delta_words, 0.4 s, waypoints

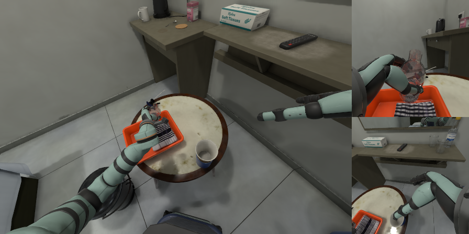R 157 154 117, -42 71 56, 89 22 39, 81, tips 13 -10 103, 18 89 104, 3 90 105. L -152 453 370, 27 70 67, 70 33 -63, 53, tips 13 -6 105, 18 -71 105, 3 -72 105. Camera 1120, -8 80 59, 100 10 0

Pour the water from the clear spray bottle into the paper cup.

R right 0 tipaway 0 L right 57 down 3 near 57 tipnear 1 cw 14 tipleft 10 close 15t502465492i499522496m501513497
